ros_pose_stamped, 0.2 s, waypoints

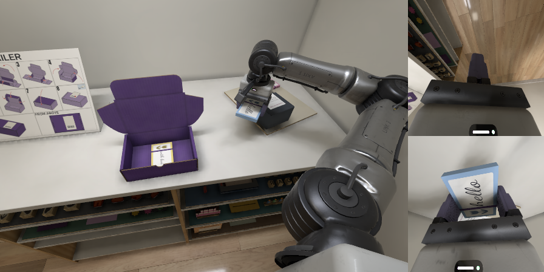R 184 -602 127, 0 0 -100, 98 -17 0, 74. L 451 101 152, 0 0 -100, -3 100 0, 0. Base. Head -72 48. Camera 185 -75 531, 21 -64 -74, -95 -31 0
right_pose: {position: {x: 0.1840, y: -0.6016, z: 0.1269}, orientation: {x: 0.766, y: 0.643, z: -0.002, w: 0.001}}
right_gripper: {position: 0.0735}
left_pose: {position: {x: 0.4508, y: 0.1010, z: 0.1521}, orientation: {x: -0.017, y: 1.000, z: -0.001, w: 0.000}}
left_gripper: {position: 0.0000}
base: {forward: 0.0000, left: 0.0000, turn_left: 0.000}
head: {pan: -1.254, tilt: 0.836}

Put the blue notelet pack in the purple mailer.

right_pose: {position: {x: 0.2077, y: -0.5486, z: 0.1269}, orientation: {x: 0.713, y: 0.701, z: -0.002, w: 0.001}}
right_gripper: {position: 0.0687}
left_pose: {position: {x: 0.4507, y: 0.1010, z: 0.1516}, orientation: {x: -0.017, y: 1.000, z: -0.001, w: 0.000}}
base: {forward: 0.0001, left: -0.0001, turn_left: 0.000}
